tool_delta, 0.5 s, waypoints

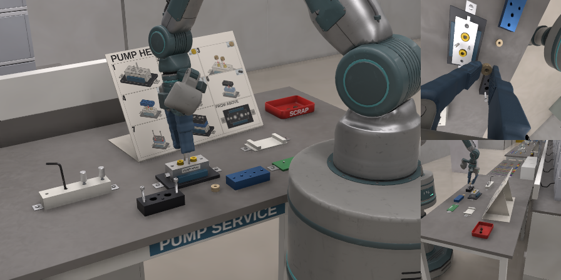R -74 561 1285, 11 97 -20, 47 -22 -85, 19. Base. Camera 675, -1 39 92, 100 3 0

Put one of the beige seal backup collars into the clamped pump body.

R503448506500500500490 B500500500
